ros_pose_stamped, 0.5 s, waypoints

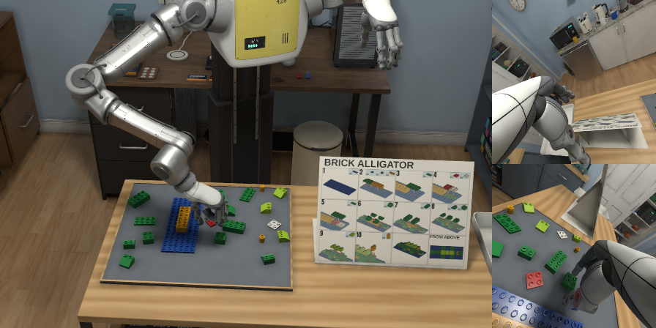R 515 -328 70, -1 0 -100, 49 87 -1, 25, tips 14 22 134, 16 79 135, 7 47 80, -11 43 72. L 578 97 552, 0 0 -100, -100 0 0, 104, tips 9 10 133, 25 -112 135, 6 -113 135, -11 -113 131. Base. Camera 1781 -711 1222, -76 29 -58, 36 93 1
right_pose: {position: {x: 0.5152, y: -0.3284, z: 0.0696}, orientation: {x: -0.254, y: -0.967, z: 0.002, w: 0.004}}
right_gripper: {position: 0.0245}
right_thumb: {thumb_x: 0.0139, thumb_y: 0.0222, thumb_z: 0.1342}
right_index: {index_x: 0.0165, index_y: 0.0789, index_z: 0.1353}
right_middle: {middle_x: 0.0070, middle_y: 0.0471, middle_z: 0.0799}
right_ring: {ring_x: -0.0109, ring_y: 0.0435, ring_z: 0.0716}
left_pose: {position: {x: 0.5785, y: 0.0968, z: 0.5518}, orientation: {x: 0.708, y: -0.707, z: -0.001, w: 0.000}}
left_gripper: {position: 0.1037}
left_thumb: {thumb_x: 0.0088, thumb_y: 0.0099, thumb_z: 0.1331}
left_index: {index_x: 0.0249, index_y: -0.1125, index_z: 0.1348}
left_middle: {middle_x: 0.0065, middle_y: -0.1126, middle_z: 0.1353}
left_ring: {ring_x: -0.0114, ring_y: -0.1131, ring_z: 0.1313}
base: {forward: 0.0000, left: 0.0000, turn_left: 0.000}

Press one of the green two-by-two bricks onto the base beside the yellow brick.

right_pose: {position: {x: 0.5371, y: -0.3084, z: 0.0565}, orientation: {x: -0.268, y: -0.964, z: 0.003, w: -0.001}}
right_thumb: {thumb_x: 0.0135, thumb_y: 0.0220, thumb_z: 0.1342}
right_index: {index_x: 0.0157, index_y: 0.0787, index_z: 0.1353}
right_middle: {middle_x: 0.0070, middle_y: 0.0475, middle_z: 0.0795}
left_pose: {position: {x: 0.5780, y: 0.0964, z: 0.5519}, orientation: {x: 0.707, y: -0.707, z: -0.001, w: 0.000}}
base: {forward: -0.0002, left: -0.0003, turn_left: 0.000}
